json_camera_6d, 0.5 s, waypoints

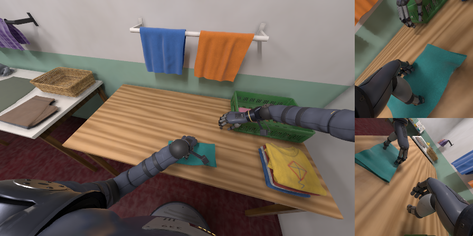R 281 58 691, -14 52 84, -97 -26 0, 28, tips 15 26 124, 21 68 125, 4 68 125, -13 69 121, -28 71 109. L 71 181 652, 0 66 75, -49 66 -57, 78, tips 15 0 124, 21 -93 125, 4 -93 125, -13 -94 122, -28 -95 107. Base. Head 14 48. Camera 628, 0 -67 -74
{"right": {"position": [0.281, 0.058, 0.691], "rotation": [-0.222, 0.812, -0.539, -0.965, -0.262, 0.003], "gripper": 0.028, "thumb": [0.015, 0.026, 0.124], "index": [0.021, 0.068, 0.125], "middle": [0.004, 0.068, 0.125], "ring": [-0.013, 0.069, 0.121], "little": [-0.028, 0.071, 0.109]}, "left": {"position": [0.071, 0.181, 0.652], "rotation": [0.873, 0.367, -0.322, -0.488, 0.659, -0.572], "gripper": 0.078, "thumb": [0.015, 0.000, 0.124], "index": [0.021, -0.093, 0.125], "middle": [0.004, -0.093, 0.125], "ring": [-0.013, -0.094, 0.122], "little": [-0.028, -0.095, 0.107]}, "base": [0.000, 0.000, 0.000], "head": [0.243, 0.839]}

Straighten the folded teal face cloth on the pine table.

{"right": {"position": [0.281, 0.058, 0.691], "rotation": [-0.222, 0.813, -0.538, -0.965, -0.262, 0.003], "gripper": 0.027, "thumb": [0.014, 0.026, 0.125], "index": [0.021, 0.068, 0.125], "middle": [0.004, 0.067, 0.125], "ring": [-0.013, 0.069, 0.121], "little": [-0.027, 0.070, 0.109]}, "left": {"position": [0.072, 0.181, 0.655], "rotation": [0.843, 0.404, -0.354, -0.538, 0.638, -0.552], "gripper": 0.078, "thumb": [0.015, 0.000, 0.124], "index": [0.021, -0.093, 0.125], "middle": [0.005, -0.093, 0.125], "ring": [-0.013, -0.094, 0.122], "little": [-0.028, -0.094, 0.107]}, "base": [0.000, 0.000, 0.000], "head": [0.240, 0.839]}
